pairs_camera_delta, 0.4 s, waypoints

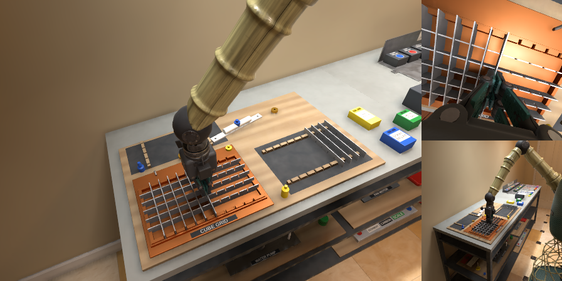R -21 128 713, 8 71 70, 92 -33 22, 1. Base. Camera 1490, -9 -73 -68

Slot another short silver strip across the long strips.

position x=+1 y=+4 z=+6 rotation rx=-2.1 ry=+0.8 rz=+0.0 grip=-1 | base forward=+0 left=+0 turn_left=+0.0
